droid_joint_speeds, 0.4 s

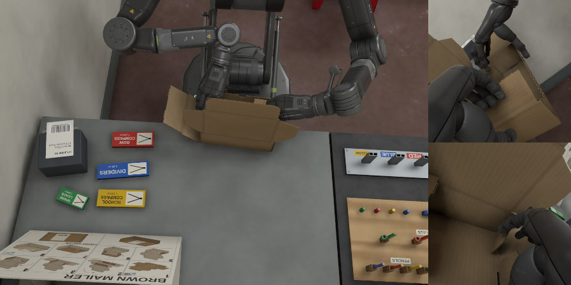R joints 69 31 -87 129 13 -110 107, 443 -94 808, 27 2 -96, 90 -37 24, 96, tips 15 -15 120, 20 97 126, 5 117 120, -12 103 122, -27 99 105. L joints 47 28 -29 93 91 -86 -55, 471 82 834, -2 -30 -95, 8 95 -30, 43, tips 15 -19 124, 22 -78 126, 4 -75 125, -13 -76 122, -27 -78 109. Torso joints 210. Base. Camera 1062 -107 1920, -41 1 -91, -4 100 3

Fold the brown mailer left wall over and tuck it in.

[0.00, 0.02, 0.00, 0.01, 0.00, 0.01, 0.00, 0.00, 0.002, -0.002, 0.000, 0.000, 0.005, 0.000, 0.000, 0.000, 0.000, 0.000, 0.008, 0.000, 0.000, 0.007, -0.003, 0.09, -0.06, -0.25, 0.05, -0.32, -0.03, 0.18, 0.55, 0.000, 0.000, 0.000, -0.002, 0.005, 0.000, 0.000, 0.000, 0.000, 0.000, 0.000, 0.000, 0.000, 0.000, 0.000, 0.000, 0.000, 0.000, 0.000]
